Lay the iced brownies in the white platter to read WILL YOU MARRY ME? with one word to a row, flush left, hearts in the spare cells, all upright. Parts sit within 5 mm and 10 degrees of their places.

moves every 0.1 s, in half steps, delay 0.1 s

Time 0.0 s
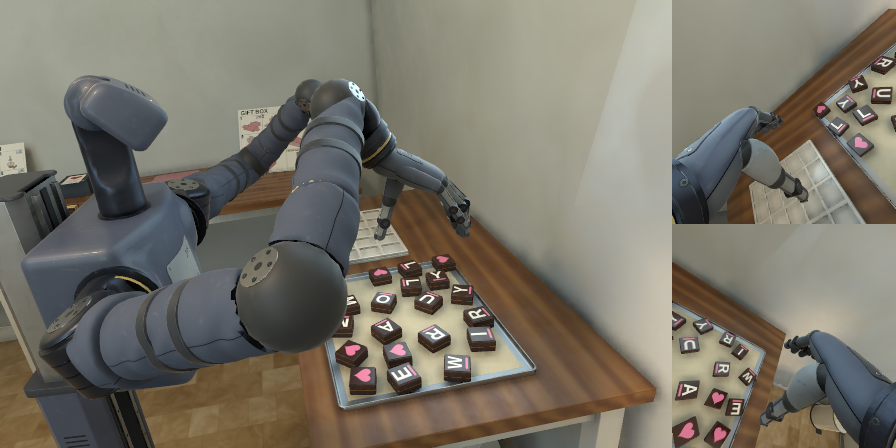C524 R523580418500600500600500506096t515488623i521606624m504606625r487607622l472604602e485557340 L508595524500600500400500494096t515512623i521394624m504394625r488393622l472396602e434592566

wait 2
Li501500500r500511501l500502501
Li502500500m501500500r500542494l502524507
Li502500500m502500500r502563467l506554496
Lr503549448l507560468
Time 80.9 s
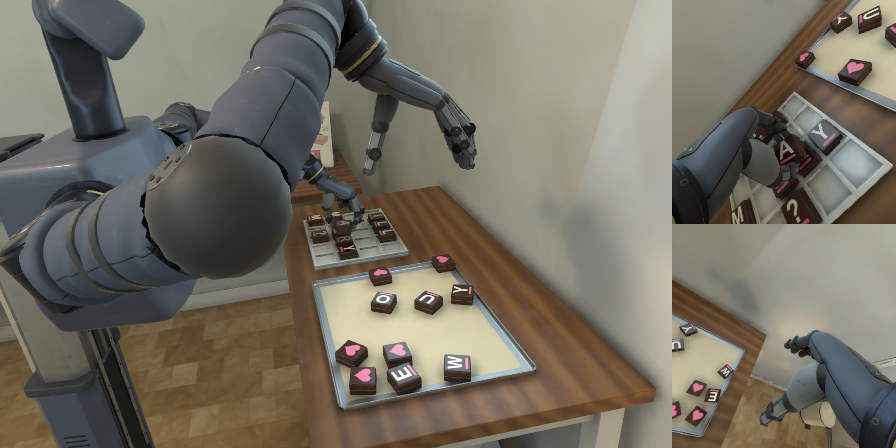C524 R520549401500600500600500506096t515488623i521606624m504606625r487607622l472604602e478530326 L491632547500600500400500507037t515479624i524427625m507427625r490459561l478460555e392560567

L484506597500474500500
L487506577502480500500
L491506551502486500500t501496500i500502500
L495504528500492500500
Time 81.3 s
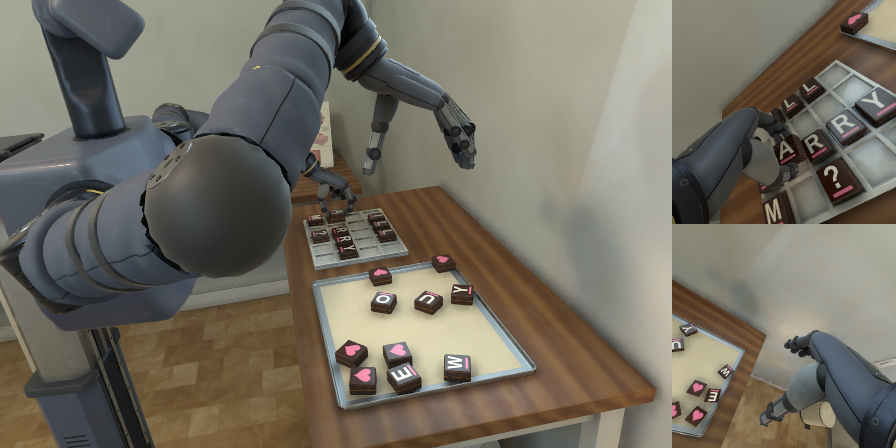C524 R520549402500600500600500506096t515488623i521606624m504606625r487607622l472604602e478530326 L486633569500600500401500488037t515479624i524427625m507427625r490459561l478460555e387559566

L498500512
hold
L500500498502500500500
L500500498
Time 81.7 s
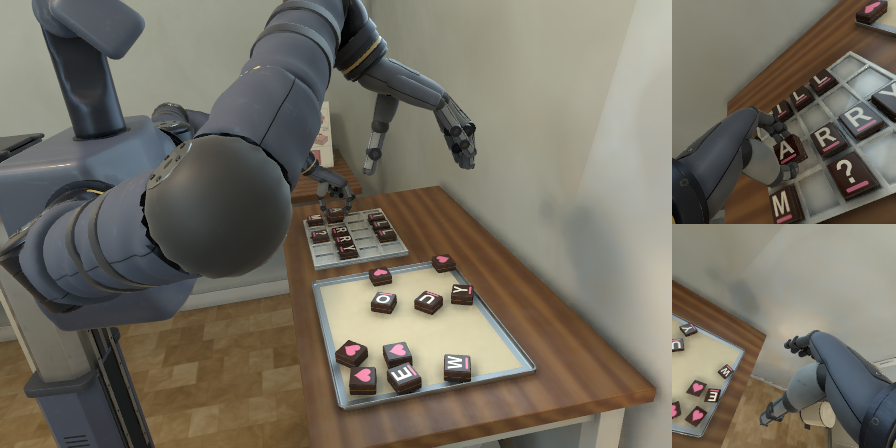C524 R520549401500600500600500506096t515488623i521606624m504606625r487607622l472604602e478530326 L486634573500600499401500484037t515479624i524427626m507427625r490459561l478460555e387559566

hold
L500502500
L500516500
L500530500e508508499
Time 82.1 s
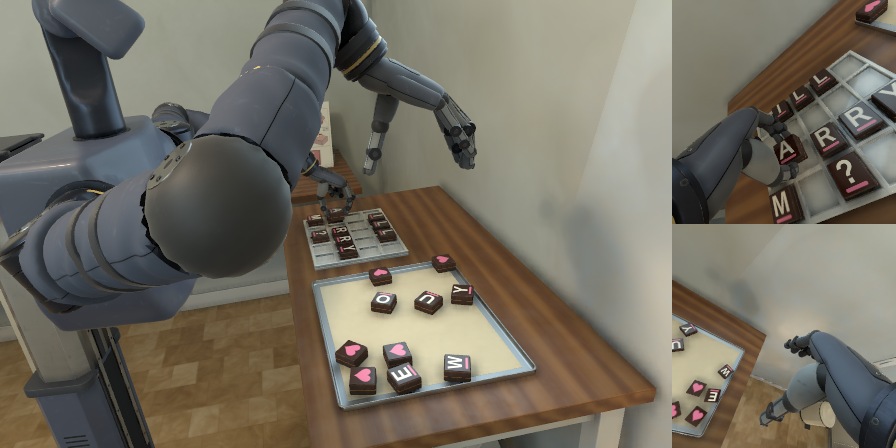C524 R520549401500600500600500506096t515488623i521606624m504606625r487607622l472604602e478530326 L486634572500600500401500484037t515479624i524427626m507427625r490459561l478460555e387559566

L498538500
L500538500t501498500
L498528500t500499500i500501500m500501500
L498512500t500501500i500499500m500499500
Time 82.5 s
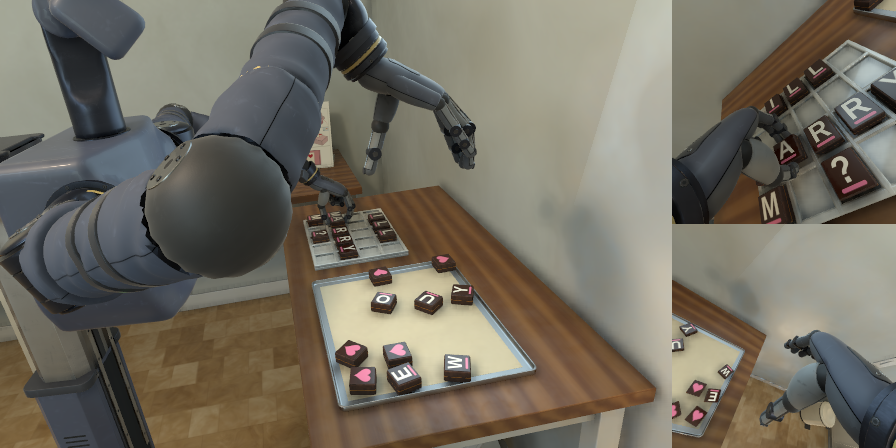C524 R520549401500600500600500506096t515488623i521606624m504606625r487607622l472604602e478530326 L486642573500600500401500484037t515479624i524427626m507427625r490459561l478460555e389560567

Lt500502500i500497500m500497500
Lt500503500i500496500m500496500
Lt500504500i500495500m500495500
Lm500497500r500500502l500500501
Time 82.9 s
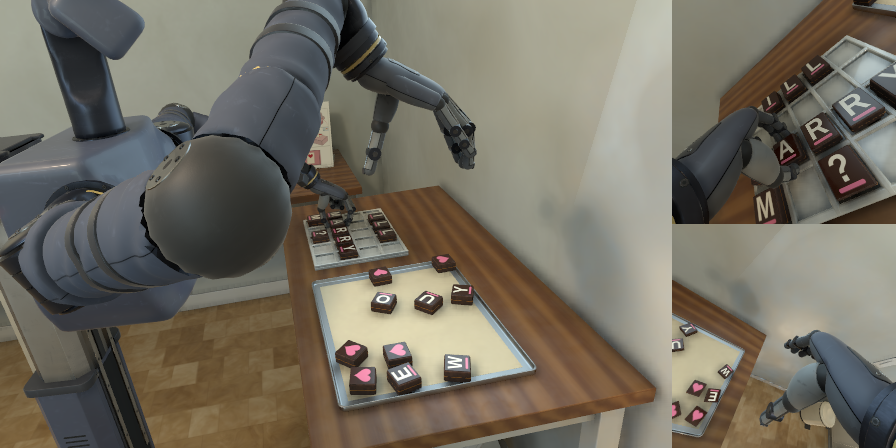C524 R520549401500600500600500506096t515488623i521606624m504606625r487607622l472604602e478530326 L486643572500600500401500484042t515482625i524425626m507425625r490459561l478460555e390560567

Ll500500502
L500498500r500501503
L500488500r500500502l500500502
L500478498r500500502
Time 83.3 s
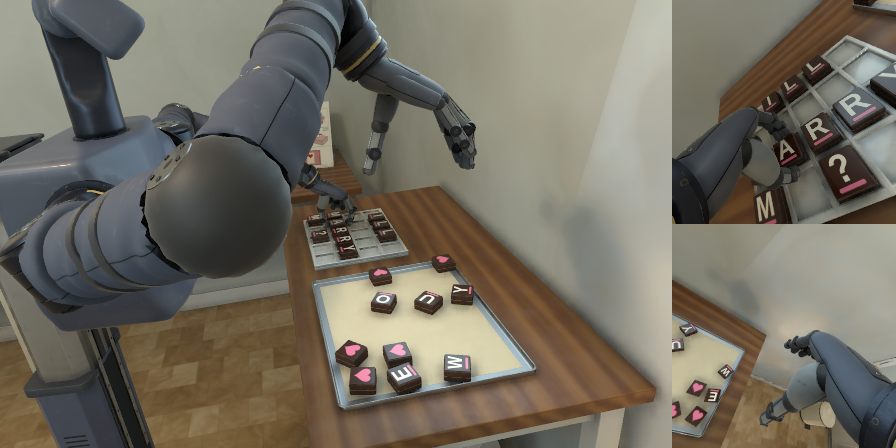C524 R520549401500600500600500506096t515488623i521606624m504606625r487607622l472604602e478530326 L486643573500600500401500484048t515485625i524421626m507422625r490460564l478460557e390560567

L501468492500504500500r500500502
L503464480500510500500t500503500i500498500m500497500
L508466455500524500500l501501501
L512472427500538500500t500502500
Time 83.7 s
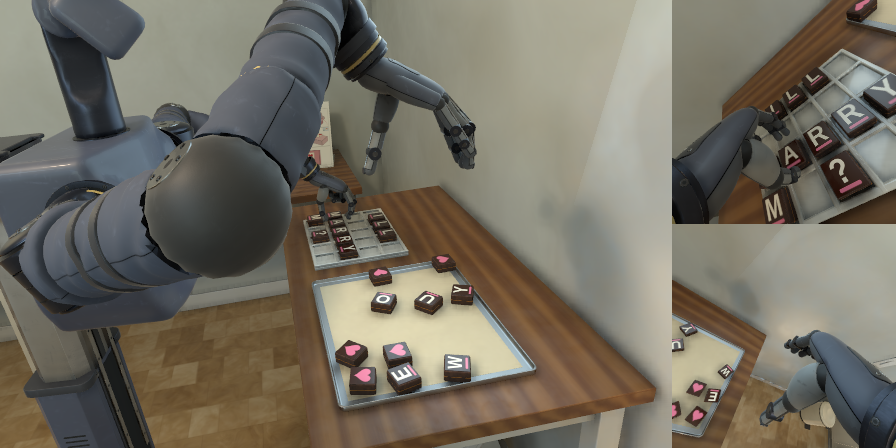C524 R520549401500600500600500506096t515488623i521606624m504606625r487607622l472604602e478530326 L486636569500600500401500490051t515486625i524420626m507420625r490460566l478460558e388560566

L517484401500552500500
L518494381498560500500
L519500373498564500500
L521500374500566500500
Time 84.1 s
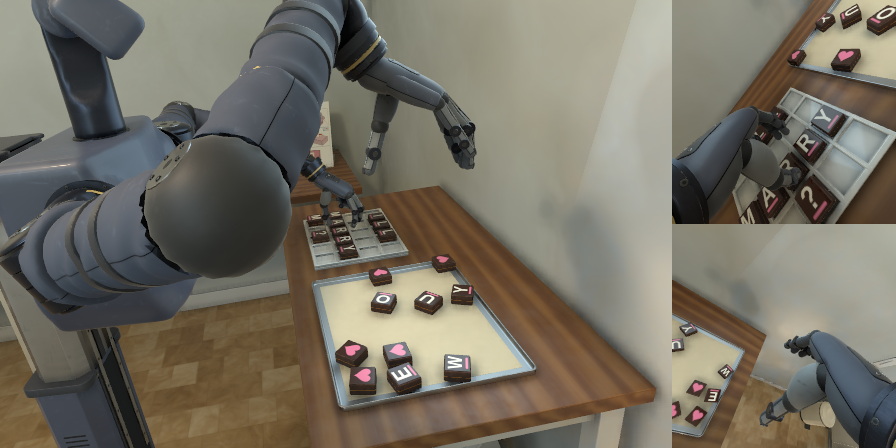C524 R520549401500600500600500506096t515488623i521606624m504606625r487607622l472604602e478530326 L490633547500600500405500530053t515487625i524419626m507419625r490460566l479461559e392559567

L521500374500566500500
L519500373498566500500
L519500373498566500500
L521500374500566500500e617504491
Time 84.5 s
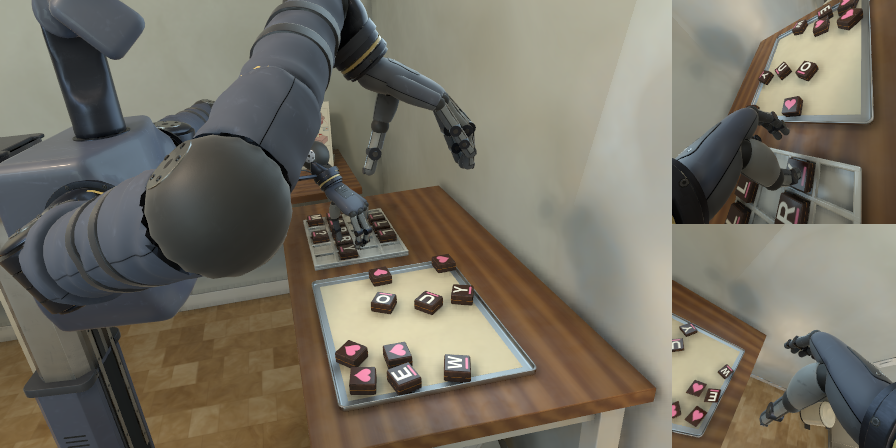C524 R520549401500600500600500506096t515488623i521606624m504606625r487607622l472604602e478530326 L495633519500600500432500573053t515487625i524419626m507419625r490460566l479461559e409560569

L521500374500566500500e629498479
L521500374500566500500
L521500376500566500500
L519498373498566500500
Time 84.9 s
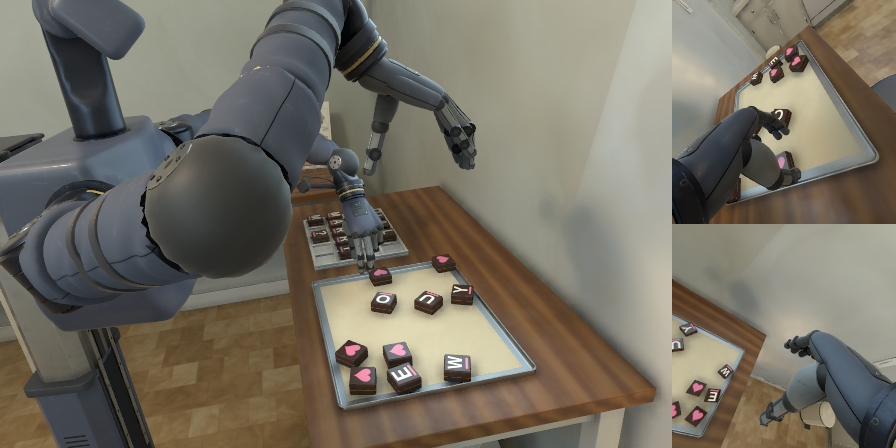C524 R520549401500600500600500506096t515488623i521606624m504606625r487607622l472604602e478530326 L500633491500600501476499597053t515487625i524419626m507419625r490460566l479461559e437561565

L519500373498564500500e626510424
L519500373500564500500e626508406
L519500373500566500500e616514392
L520500372500566500500e604520378
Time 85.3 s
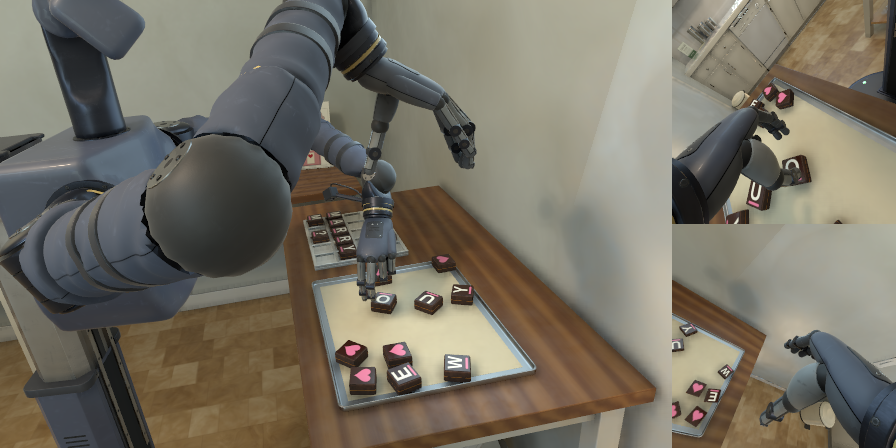C524 R520549402500600500600500506096t515488623i521606624m504606625r487607622l472604602e478530326 L505633463500600500526500597053t515487625i524419626m507419625r490460566l479461559e465563549

L520500372500566500500e592520362
L519502373500566500500e579520347
L519506375498564500500e560518340
L518510379498562498500
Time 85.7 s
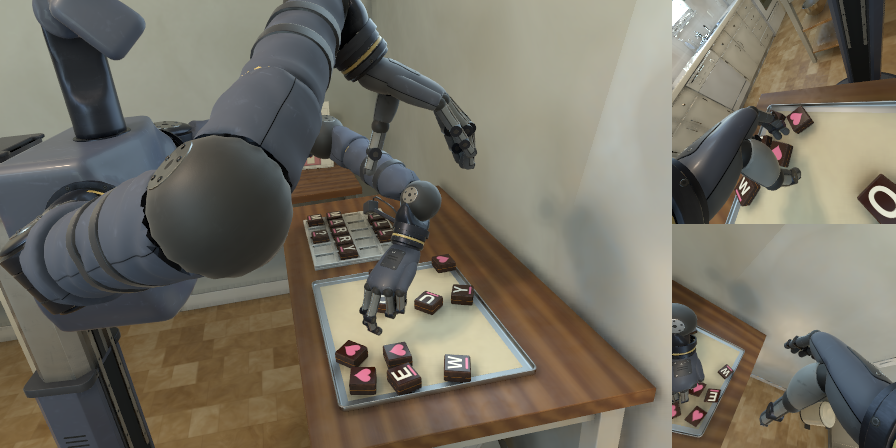C524 R521549401500600500600500506096t515488623i521606624m504606625r487607622l472604602e478530326 L510634436499600500569500572053t515487625i524419626m507419625r490460566l479461559e486567519

L516512395500552498500
L512512417500542498500
L509508447500528498500
L505506472500514498500e495516448
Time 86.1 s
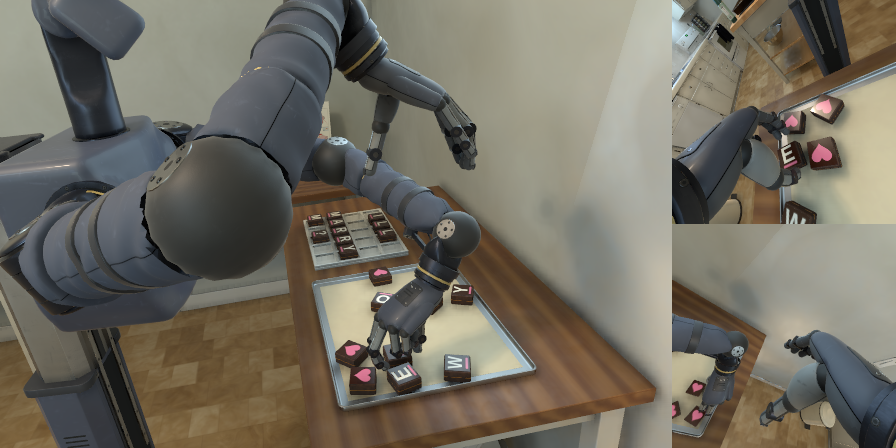C524 R521549401500600500600500506096t515488623i521606624m504606625r487607622l472604602e478530326 L513636414500600500591500542053t515487625i524419626m507419625r490460566l479461559e492572485

L504502490500506500500
hold
hold
hold
L500512500e496514501
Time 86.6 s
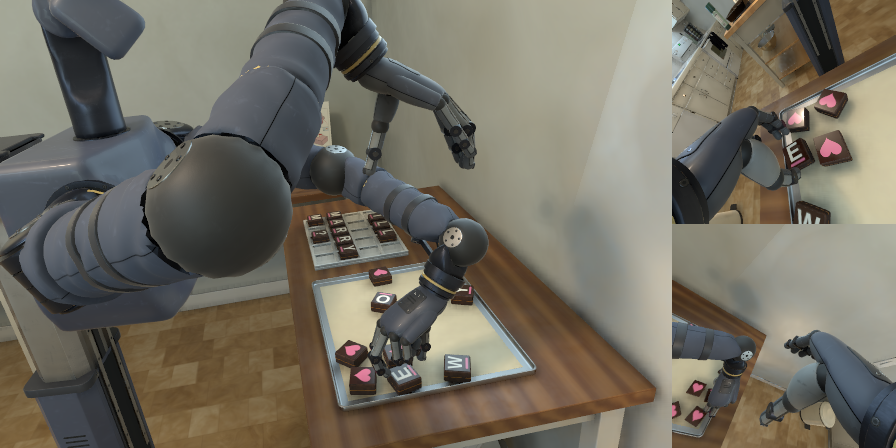C524 R520549401500600500600500506096t515488623i521606624m504606625r487607622l472604602e478530326 L514637412499600500593500538053t515487625i524419626m507419625r490460566l479461559e491574478

L500526500t500497500i500503500m500504500e492528497
L500530500t500495500i500502500m500502500r500500499
L500526502t500496500i500503500m500503500r501500500
L500520500t500495500i500505500m500505500r500499500
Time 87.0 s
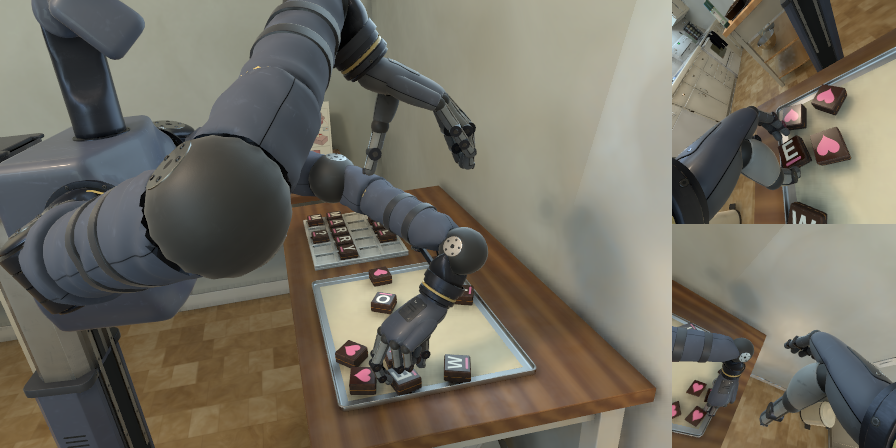C524 R520549401500600500600500506096t515488623i521606624m504606625r487607622l472604602e478530326 L514641412499600500593500538049t515485625i524421626m507421625r490460566l479461559e490578477

L500512500t500496500i500506500r500500501
L500504500t500496500i500506500m500505500
L500502500t500498500i500501500m500501500
Lt500496499i500501499m500501499r500500497l500500498
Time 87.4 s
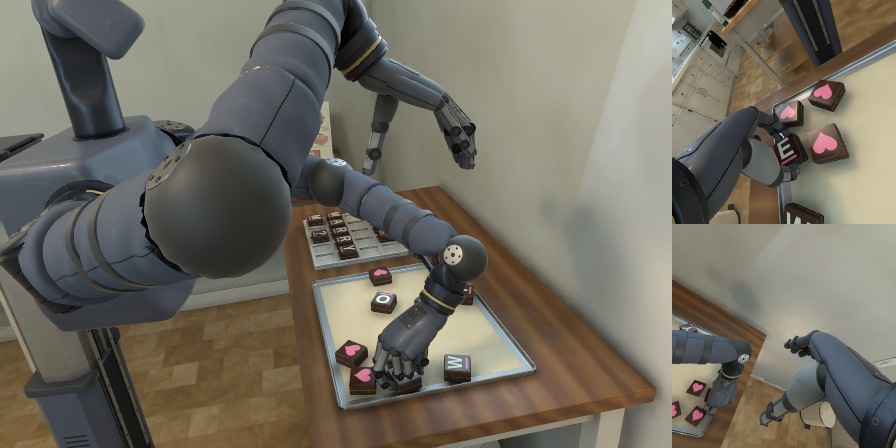C524 R520549401500600500600500506096t515488623i521606624m504606625r487607622l472604602e478530326 L514644412500600500593500538041t515482625i524426626m507426626r490460566l479461559e490580476

L500504500
Lt500495499i499503499m499503499r500500497l501500497
Lr500499497l501499498
hold
hold
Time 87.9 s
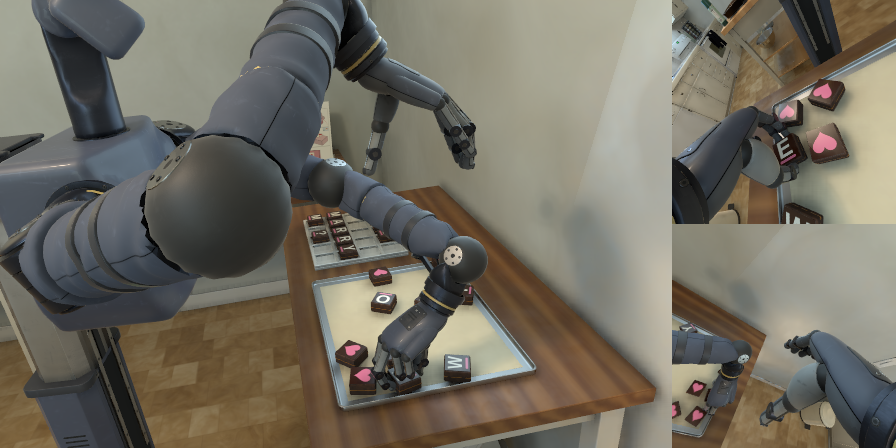C524 R520549401500600500600500506096t515488623i521606624m504606625r487607622l472604602e478530326 L514644412500600500593500538039t515480624i523426625m506426625r490459562l479460556e490580476

L500488500
L500472502
L499460508500496498500
L495454519500490500500
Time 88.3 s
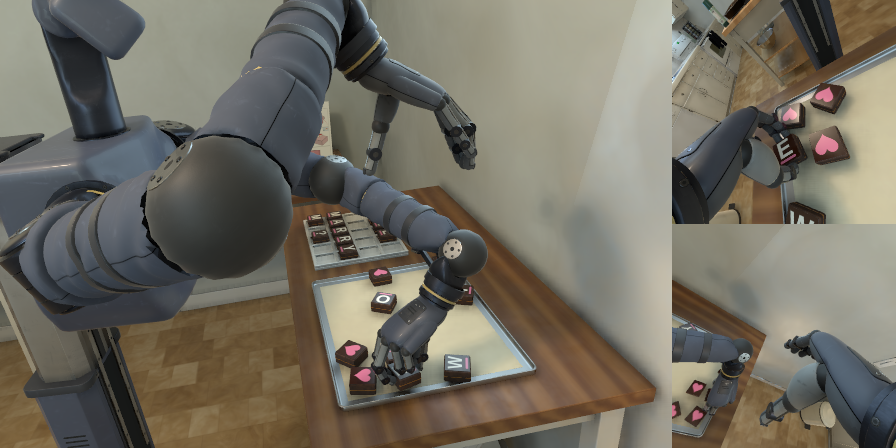C524 R521549401500600500600500506096t515488623i521606624m504606625r487607622l472604602e478530326 L514640412500600500592500538039t515480624i523427625m506427625r490459562l479460556e490579477

L488458545498476500500
L483466574498462500500e500484630
L477480602500448500500e483486659
L470492619500438502500e461494672
